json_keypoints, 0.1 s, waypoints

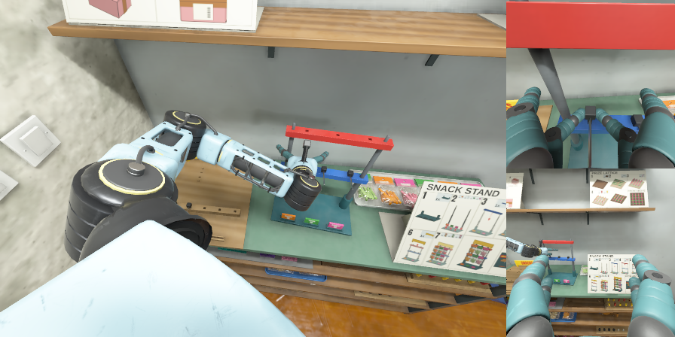R 331 -379 473, 74 67 -5, 67 -74 0, 112, tips 19 -66 131, 19 66 131, -19 66 131, -19 -66 131. L 528 298 259, 74 54 -40, 59 -81 0, 112, tips 18 75 127, 19 -75 127, -19 -14 132, -19 13 132. Base. Head 48 50. Camera 103 56 750, 43 48 -77, 74 -67 0
{"right": {"points": [242.1, -459.2, 479.5, 287.1, -330.1, 473.0, 375.2, -428.1, 473.2], "thumb": [18.7, -65.9, 131.3], "index": [18.6, 65.8, 131.1], "middle": [-18.6, 66.4, 131.0], "ring": [-18.6, -66.2, 131.0]}, "left": {"points": [439.2, 233.2, 306.9, 567.0, 244.6, 259.2, 489.6, 351.1, 258.9], "thumb": [18.1, 74.7, 127.2], "index": [18.6, -75.1, 127.1], "middle": [-18.6, -13.7, 132.2], "ring": [-18.6, 13.3, 132.3]}, "base": [0.0, 0.0, 0.000], "head": [0.839, 0.874]}

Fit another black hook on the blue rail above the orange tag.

{"right": {"points": [241.7, -459.2, 479.7, 286.7, -330.1, 473.1, 374.8, -428.0, 473.4], "thumb": [18.7, -65.2, 131.2], "index": [18.6, 66.1, 130.5], "ring": [-18.6, -66.1, 131.0]}, "left": {"points": [439.2, 232.1, 306.0, 567.0, 245.7, 259.0, 487.5, 350.7, 257.7], "thumb": [18.1, 74.8, 127.1], "index": [18.6, -74.9, 126.7], "middle": [-18.6, 0.9, 126.4], "ring": [-18.6, -0.4, 126.5]}, "base": [-0.2, 0.1, -0.001], "head": [0.834, 0.873]}
